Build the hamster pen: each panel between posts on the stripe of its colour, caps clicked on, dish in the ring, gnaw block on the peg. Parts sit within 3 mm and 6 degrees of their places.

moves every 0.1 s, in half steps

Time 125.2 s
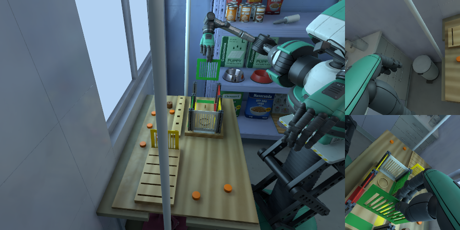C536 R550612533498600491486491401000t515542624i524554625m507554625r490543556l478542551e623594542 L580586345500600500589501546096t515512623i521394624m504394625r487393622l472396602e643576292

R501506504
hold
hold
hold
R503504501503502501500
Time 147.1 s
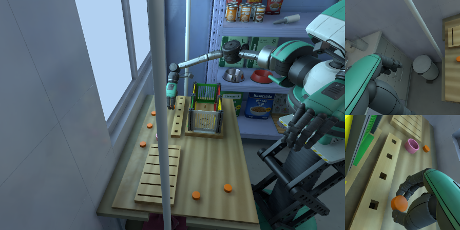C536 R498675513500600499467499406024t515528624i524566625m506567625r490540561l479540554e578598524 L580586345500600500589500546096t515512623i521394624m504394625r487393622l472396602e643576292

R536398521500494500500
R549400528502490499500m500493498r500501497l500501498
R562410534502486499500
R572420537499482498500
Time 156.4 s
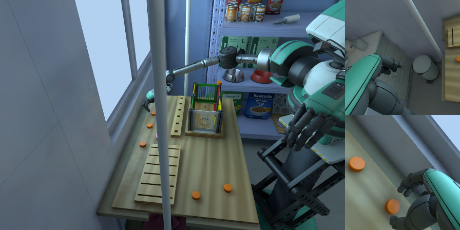C536 R470676509499600500402499481046t515516625i524577625m506577626r490540566l479539560e573604518 L580586345500600500589501546096t515512623i521394624m504394625r487393622l472396602e643576292

R500528500
R500532500
R500526500
R500516500
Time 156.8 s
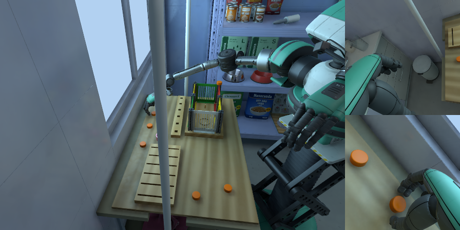C536 R469682509499600500402499481046t515516625i524577625m506577626r490540566l479539560e572606516 L580586345500600500589501546096t515512623i521394624m504394625r487393622l472396602e643576292

hold
hold
hold
Rt500506500i500495500m500494500
hold
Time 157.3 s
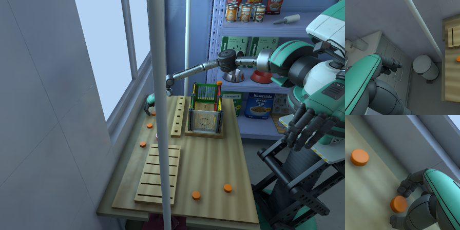C536 R469683509499600500402499481044t515517625i524576625m506576626r490540566l479539560e571607516 L580586345500600500589501546096t515512623i521394624m504394625r487393622l472396602e643576292

Rt500506500i500495500m500494500
Rt500505500i500495500m500494500
Rt500505500i500495500m500494500
Rt500506500i500495500m500494500
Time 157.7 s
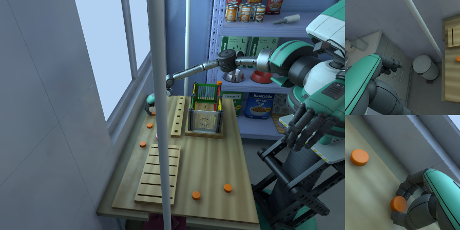C536 R469683509499600500402499481028t515525625i524568625m506567626r490540566l479539560e571607516 L580586345500600500589501546096t515512623i521394624m504394625r487393622l472396602e643576292

Rt500503499i500495500m500497499
Rt500501499i500495500m500500499
Rt500506499i499499500m500497499
Rt501513498i499498499m500494499r500500498l500500498
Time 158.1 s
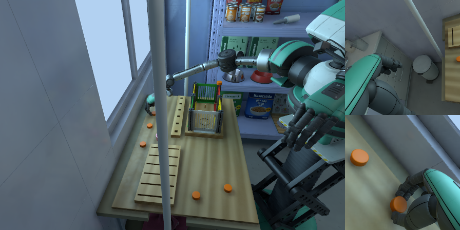C536 R469683509499600500402499481026t515525625i524566626m506566626r490540566l479539560e571607516 L580586345500600500589501546096t515512623i521394624m504394625r487393622l472396602e643576292

Rt501516496i499496498m500492498r500500497l501500497
Ri499494498
R505490502i499493498m499491497r500500497l501501497
R510474505r500500497
